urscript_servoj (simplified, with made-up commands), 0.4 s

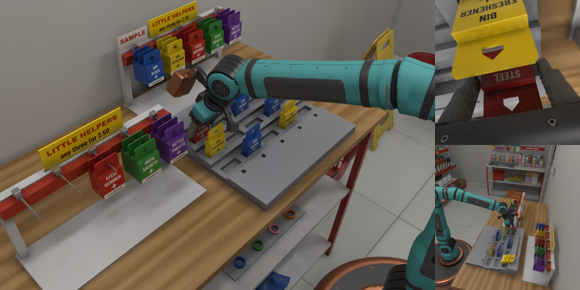R joints 7 -2 110 -7 48 16, 706 -103 89, 40 -14 -91, 34 94 0, 69. Camera 313 716 854, 28 -68 -68, -91 -40 2
servoj([0.1265, -0.0381, 1.9149, -0.1231, 0.8411, 0.2846])
rq_move(96)

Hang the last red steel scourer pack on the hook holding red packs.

servoj([0.1263, -0.0386, 1.9166, -0.1200, 0.8389, 0.2806])
rq_move(108)
